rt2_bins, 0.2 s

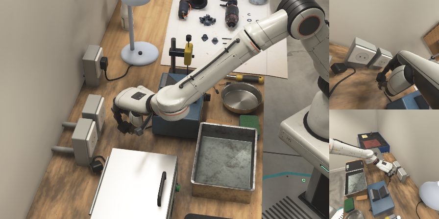R 628 -378 89, 1 -26 -97, 19 -95 25, 13, tips 21 44 176, 23 93 178, 9 63 90, -14 60 80, -31 60 72. Camera 1182 608 1245, -42 -58 -69, -81 59 0

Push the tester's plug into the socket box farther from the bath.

0 127 124 133 128 108 108 255 128 128 128 128 128 128 128 128 128 128 128 128 128 128 128
